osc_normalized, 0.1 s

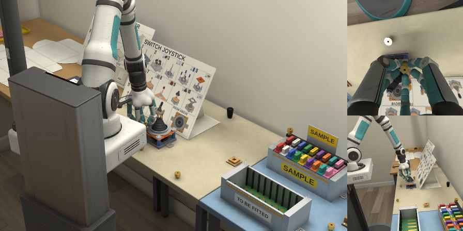R 449 138 884, 6 -9 -99, 95 32 3, 27, tips 0 -22 147, 20 -6 146, 13 18 147, -12 17 146, -20 -7 146. Base. Camera -980 -1042 2034, 69 50 -52, 59 -81 0

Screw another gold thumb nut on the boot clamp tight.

[0.003, 0.001, -0.005, -0.015, 0.020, 0.312, 0.65, 0.000, 0.000, 0.000, 0.000, 0.000, 0.000, 0.000, 0.000, 0.000, 0.000, 0.000, 0.000, 0.000, 0.000, 0.000, 0.000, 0.000, 0.000]
